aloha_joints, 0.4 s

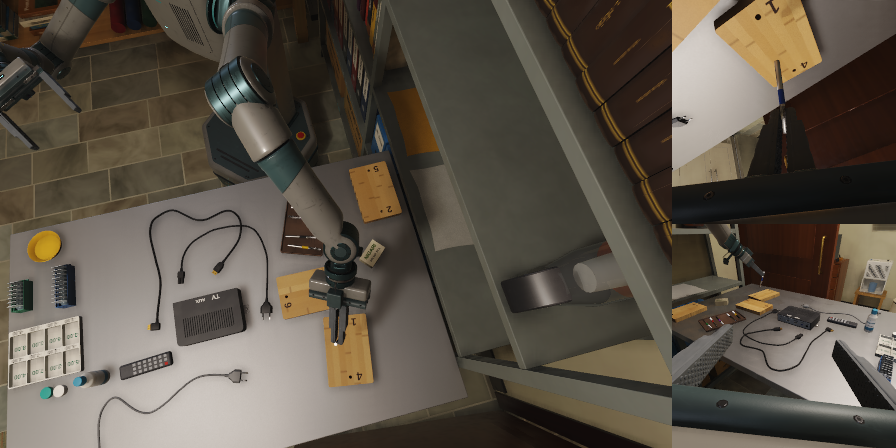R joints 46 29 -19 122 -92 69 -3, 571 -35 269, 25 94 -23, 95 -28 -13, 128. L joints 126 29 130 73 -89 -35 -104, 657 830 160, 64 33 -70, -27 94 20, 7. Torso joints 592. Base. Camera 652 823 1053, -25 -14 -96, -49 87 0
[2.207, 0.509, 2.261, 1.275, -1.549, -0.607, -1.809, 0.05, 0.808, 0.508, -0.334, 2.131, -1.610, 1.201, -0.058, 1.00, 0.592, 0.000, 0.000, 0.000]

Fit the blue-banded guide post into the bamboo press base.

[1.958, 0.575, 2.274, 1.045, -1.076, -0.615, -1.744, 0.00, 0.808, 0.508, -0.333, 2.131, -1.609, 1.201, -0.058, 1.00, 0.592, 0.000, 0.000, -0.001]
